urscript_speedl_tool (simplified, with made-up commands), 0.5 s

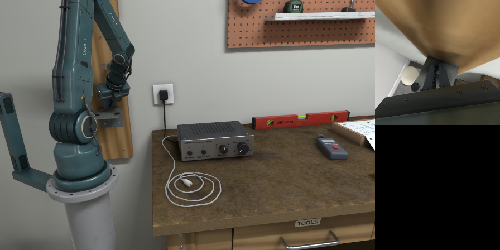R -318 271 1001, -42 76 49, 76 0 65, 9. Camera 1271, -1 34 94, 100 3 0

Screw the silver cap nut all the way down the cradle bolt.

speedl(in_tool([-0.003, 0.001, 0.001, -0.45, 0.00, 0.54]), a=5)
rq_move(254)
